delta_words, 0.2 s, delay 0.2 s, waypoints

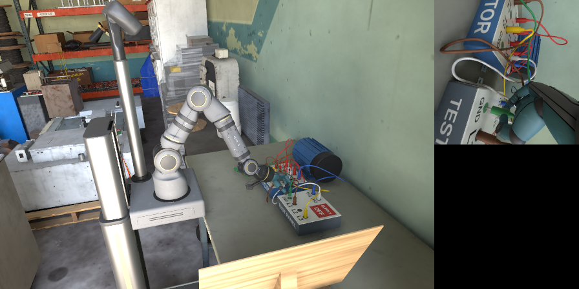R 258 677 1018, 62 67 -41, 59 -5 80, 1, tips 14 29 91, 15 47 93, 5 38 52. Base. Camera 764, -2 41 91, 100 6 0

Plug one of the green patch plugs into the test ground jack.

R down 11 near 1 tipaway 0 close 1t504523485i505478482m500500500 B500501500
